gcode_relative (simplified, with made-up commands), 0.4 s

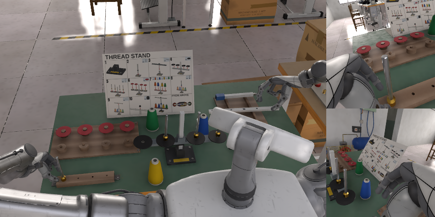R 562 -293 243, -16 45 -88, 82 56 14, 44, tips 14 21 134, 26 81 135, 7 81 136, -11 43 71. L 477 516 58, 2 -42 -91, -100 1 -2, 17, tips 15 -27 134, 16 -74 135, 7 -47 80, -11 -44 71. Base. Camera -358 210 1028, 76 -9 -64, -12 -99 -1

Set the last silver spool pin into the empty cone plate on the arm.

T1 G91 G1 X0.0 Y0.0 Z0.0 A0.0 B0.0 C0.0 S44.7
T2 G91 G1 X-0.6 Y-1.5 Z0.2 A0.0 B0.0 C0.0 S16.6
